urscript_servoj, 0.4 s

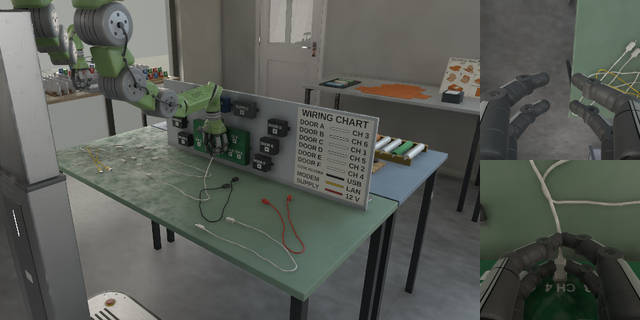R joints -10 14 33 44 33 -107 -48, 584 -106 80, 6 0 -100, -4 100 0, 0, tips 18 -2 146, 18 6 147, -18 11 145, -18 -12 145. L joints 52 66 -12 52 50 -135 88, 455 686 269, 0 0 -100, 0 -100 0, 23, tips 18 20 146, 18 -20 146, -18 -20 146, -18 20 146. Torso joints 823. Base. Camera -519 -1181 665, 70 60 -37, 65 -76 0
servoj([-0.1809, 0.2526, 0.5760, 0.7682, 0.5819, -1.8608, -0.8382]) # right
rq_move(255) # right
set_thumb([0.018, -0.002, 0.146]) # right
set_index([0.018, 0.006, 0.147]) # right
set_middle([-0.018, 0.011, 0.145]) # right
set_ring([-0.018, -0.012, 0.145]) # right
servoj([0.9156, 1.1525, -0.2090, 0.9101, 0.8779, -2.3550, 1.5331]) # left
rq_move(208) # left
set_thumb([0.018, 0.020, 0.146]) # left
set_index([0.018, -0.020, 0.146]) # left
set_middle([-0.018, -0.020, 0.146]) # left
set_ring([-0.018, 0.020, 0.146]) # left
set_torso([0.823])
set_base([0.000, 0.000, 0.0000])

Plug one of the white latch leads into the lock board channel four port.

servoj([-0.1818, 0.2261, 0.5933, 0.7909, 0.5823, -1.8595, -0.8359]) # right
set_thumb([0.018, 0.029, 0.122]) # right
set_index([0.018, -0.039, 0.109]) # right
set_middle([-0.018, -0.032, 0.113]) # right
set_ring([-0.018, 0.031, 0.113]) # right
rq_move(207) # left
set_thumb([0.018, 0.020, 0.147]) # left
set_index([0.018, -0.020, 0.147]) # left
set_middle([-0.018, -0.020, 0.147]) # left
set_ring([-0.018, 0.020, 0.147]) # left
